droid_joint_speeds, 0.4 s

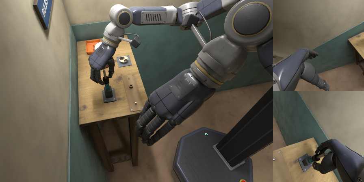R joints 67 48 -65 78 58 -66 -25, 545 -374 115, 0 -1 -100, 94 33 0, 28, tips 15 25 124, 24 69 126, 6 68 125, -10 41 63, -22 40 57. L joints 6 82 -78 93 45 -97 79, 492 -51 274, 0 0 -100, -100 0 0, 96, tips 15 12 123, 21 -106 124, 4 -106 125, -13 -107 122, -28 -104 102. Torso joints 692. Base. Camera 628 101 619, -26 -57 -78, -91 42 0

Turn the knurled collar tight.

[-0.52, 0.48, 0.19, -1.11, 1.03, -0.75, -2.20, 0.70, 0.000, 0.000, 0.000, 0.000, 0.000, 0.000, 0.000, 0.000, 0.000, 0.000, -0.001, 0.005, -0.001, 0.000, 0.005, 0.00, 0.00, 0.00, 0.00, 0.00, 0.00, 0.00, 0.00, 0.000, 0.000, 0.000, 0.000, 0.000, 0.000, 0.000, 0.000, 0.000, 0.000, 0.000, 0.000, 0.000, 0.000, 0.000, 0.000, 0.000, 0.000, 0.000]
